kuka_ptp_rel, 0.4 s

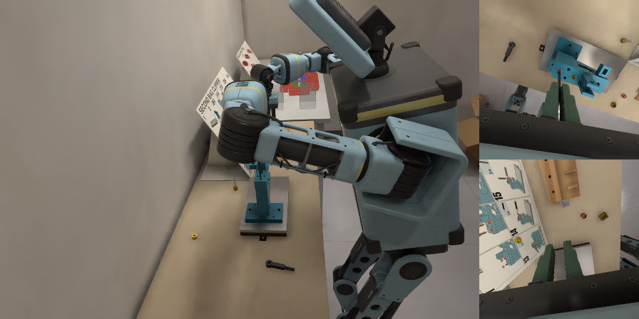R joints 98 80 -84 118 -90 92 -52, 367 -409 221, 0 0 -100, -100 0 0, 16. L joints 121 8 -97 102 -72 82 -80, 354 -36 286, -2 -1 -100, 14 -99 0, 5. Torso joints 499. Base. Camera 216 900 851, 18 -84 -52, -98 -14 -11

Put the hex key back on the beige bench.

R: PTP_REL {A1 -0.02, A2 -0.05, A3 -0.02, A4 -0.08, A5 -0.01, A6 -0.01, A7 -0.04}
L: PTP_REL {A1 0.20, A2 0.03, A3 0.28, A4 -0.16, A5 0.30, A6 0.32, A7 -0.12}
L: GRIP(0.3)
